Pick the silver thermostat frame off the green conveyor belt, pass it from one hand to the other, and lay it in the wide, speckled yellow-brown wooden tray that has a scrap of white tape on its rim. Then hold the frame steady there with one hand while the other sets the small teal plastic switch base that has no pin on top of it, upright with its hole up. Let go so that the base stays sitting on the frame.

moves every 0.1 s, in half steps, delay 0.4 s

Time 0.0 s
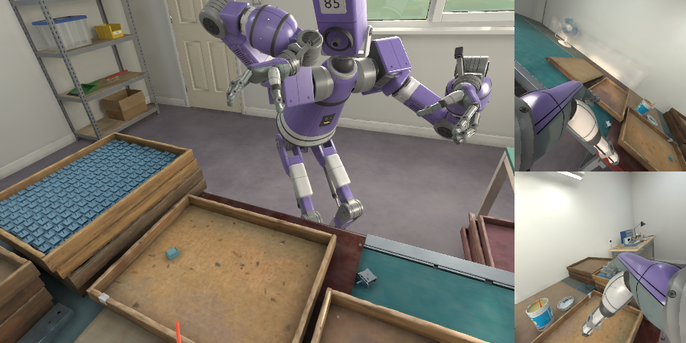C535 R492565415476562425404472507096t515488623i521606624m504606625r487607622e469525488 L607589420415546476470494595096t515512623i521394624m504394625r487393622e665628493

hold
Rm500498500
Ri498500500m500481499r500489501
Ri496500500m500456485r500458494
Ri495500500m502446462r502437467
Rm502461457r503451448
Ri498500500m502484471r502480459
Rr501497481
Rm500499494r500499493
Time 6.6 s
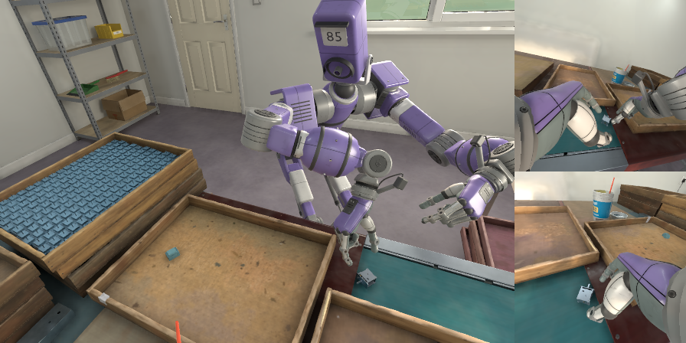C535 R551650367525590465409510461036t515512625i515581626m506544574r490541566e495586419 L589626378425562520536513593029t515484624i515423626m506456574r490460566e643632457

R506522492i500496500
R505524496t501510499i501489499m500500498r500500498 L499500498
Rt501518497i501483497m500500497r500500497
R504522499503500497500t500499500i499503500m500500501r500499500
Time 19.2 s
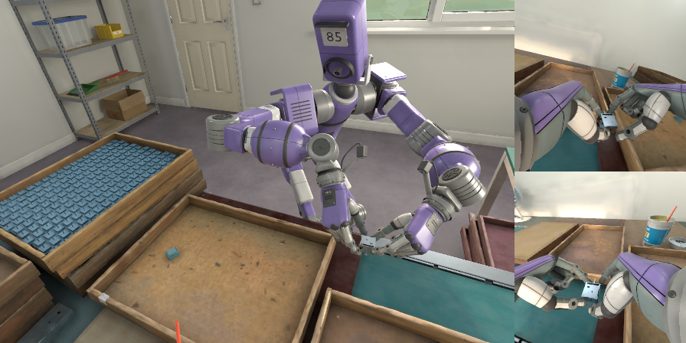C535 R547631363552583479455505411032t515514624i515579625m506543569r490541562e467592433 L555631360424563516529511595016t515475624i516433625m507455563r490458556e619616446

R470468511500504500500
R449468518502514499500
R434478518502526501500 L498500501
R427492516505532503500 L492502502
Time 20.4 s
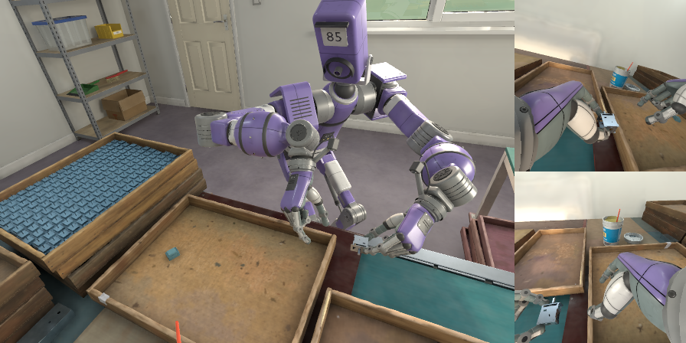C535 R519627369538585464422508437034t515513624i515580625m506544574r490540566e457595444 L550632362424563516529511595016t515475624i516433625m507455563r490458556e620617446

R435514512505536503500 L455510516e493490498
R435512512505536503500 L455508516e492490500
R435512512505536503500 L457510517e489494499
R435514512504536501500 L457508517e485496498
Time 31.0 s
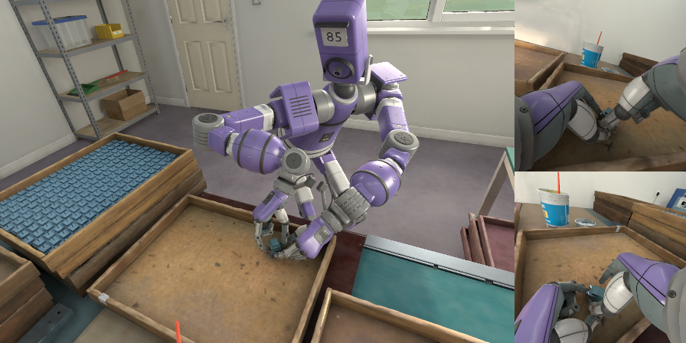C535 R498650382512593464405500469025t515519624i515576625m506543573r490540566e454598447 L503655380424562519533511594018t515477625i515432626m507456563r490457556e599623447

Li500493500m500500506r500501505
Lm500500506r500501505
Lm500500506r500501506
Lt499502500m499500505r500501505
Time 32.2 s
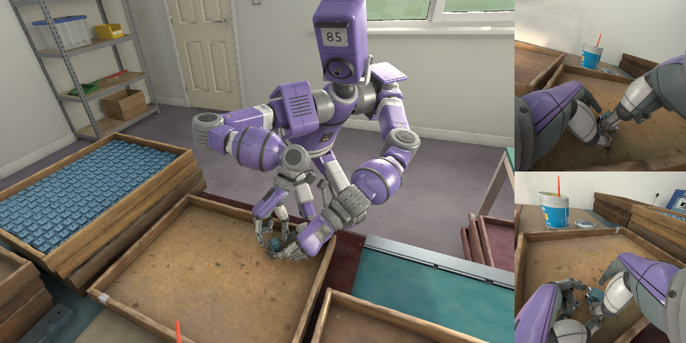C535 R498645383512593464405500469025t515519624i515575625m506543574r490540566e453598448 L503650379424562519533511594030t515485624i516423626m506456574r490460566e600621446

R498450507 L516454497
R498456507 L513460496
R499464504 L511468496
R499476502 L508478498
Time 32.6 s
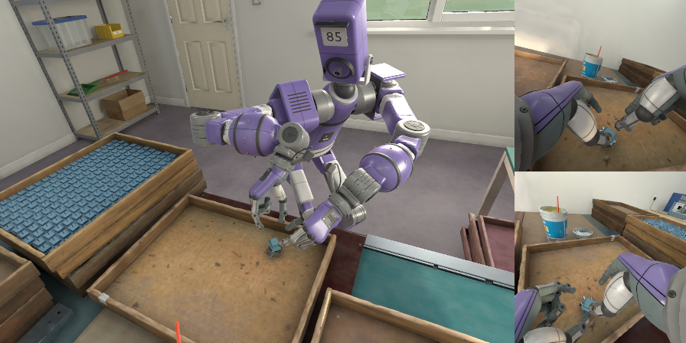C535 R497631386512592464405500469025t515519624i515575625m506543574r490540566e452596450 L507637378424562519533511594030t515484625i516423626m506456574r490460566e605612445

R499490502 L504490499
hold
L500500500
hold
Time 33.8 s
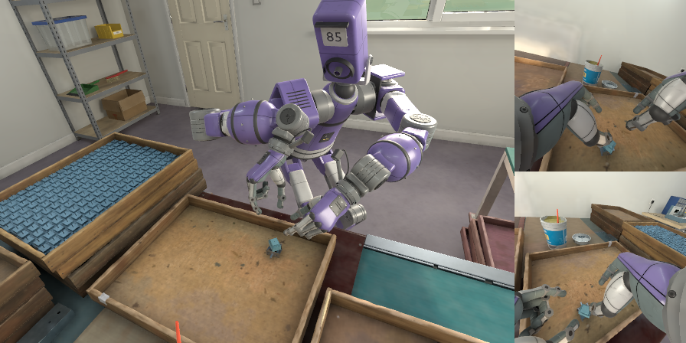C535 R497623387512593464405500469025t515519624i515575625m506544574r490540566e453593451 L510630378424562519533511594030t515484625i516423626m506456574r490460566e607608444

done
